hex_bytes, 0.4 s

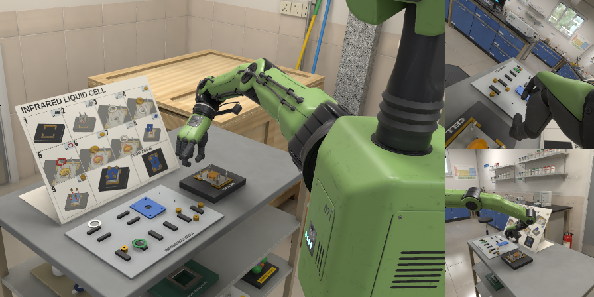R -44 571 1096, -5 99 -14, -47 -15 -87, 20, tips 17 23 106, 17 71 108, 6 44 74, -10 40 66. Base. Camera 658, 3 42 91, 100 -7 0

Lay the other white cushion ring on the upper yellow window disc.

677BF08296A487D93ECBA800800800800800800800800800800800800800800800
